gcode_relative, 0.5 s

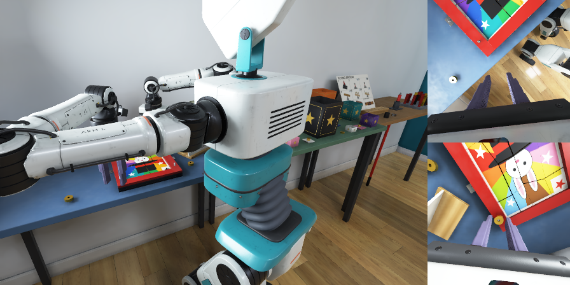R 545 28 879, 7 -10 -99, 80 60 0, 34. L 299 331 912, 0 0 -100, -76 -65 0, 41. Base. Camera -342 532 1323, 65 -63 -42, -69 -72 3

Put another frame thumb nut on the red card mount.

T1 G91 G1 X1.1 Y-0.5 Z7.9 A4.6 B3.7 C0.0 S34.0
